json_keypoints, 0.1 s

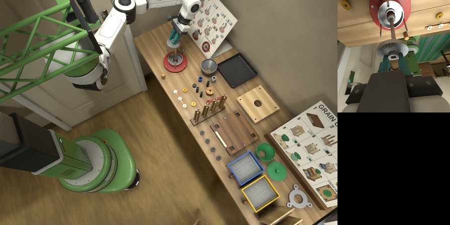R 799 189 216, -50 1 -87, -1 -100 -1, 25. Base. Camera 398 -536 1203, 15 34 -93, 86 -50 -4
{"arm": {"points": [859.1, 187.9, 320.3, 799.1, 211.8, 216.6, 798.7, 166.3, 216.3]}, "base": [0.0, 0.0, 0.000]}

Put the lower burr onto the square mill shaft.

{"arm": {"points": [863.1, 181.5, 310.0, 803.2, 192.2, 206.0, 803.1, 172.2, 206.0]}, "base": [0.0, 0.1, 0.000]}
